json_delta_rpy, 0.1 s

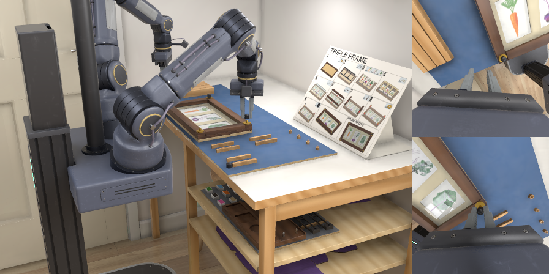R 502 43 77, 0 0 -100, 87 -50 0, 15. L 341 451 121, 0 0 -100, -50 -87 0, 29. Camera -257 -1450 653, 35 86 -37, 92 -38 -3

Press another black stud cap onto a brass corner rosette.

{"right": {"position": {"x": -0.4, "y": 0.0, "z": -0.2}, "grip": 0.00}}
